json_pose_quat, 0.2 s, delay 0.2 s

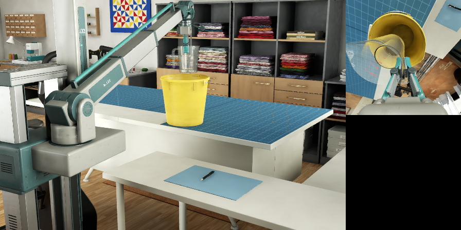R 80 921 568, -2 9 -100, 25 -96 -9, 5. Base. Camera 1120 -1188 747, -46 86 -22, 88 47 -1
{"arm": {"position": [0.080, 0.921, 0.568], "rotation": [0.044, -0.991, -0.126, 0.006], "gripper": 0.005}, "base": [0.000, 0.000, 0.000]}

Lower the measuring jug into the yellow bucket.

{"arm": {"position": [0.074, 0.924, 0.570], "rotation": [0.048, -0.991, -0.126, 0.008], "gripper": 0.000}}
